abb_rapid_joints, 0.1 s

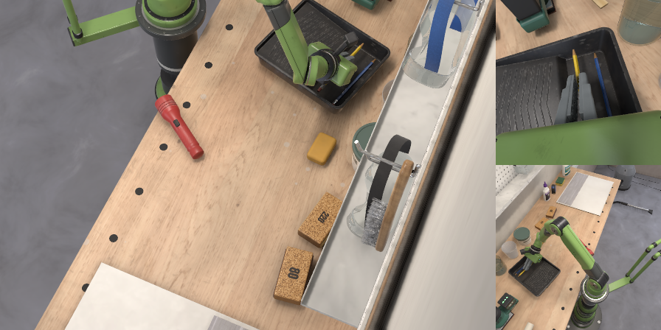R joints -27 45 106 48 65 19, 279 341 38, -36 66 -66, 88 48 0, 6. Camera 1198 -248 1611, -42 15 -89, 36 93 -1
MoveAbsJ [-27.1,44.7,105.8,47.5,65.1,19.4], vmax, fine, tool0;
g_MoveTo 5.8;

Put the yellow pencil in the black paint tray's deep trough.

MoveAbsJ [-27.2,47.2,105.9,49.8,63.6,16.9], vmax, fine, tool0;
g_MoveTo 0.0;
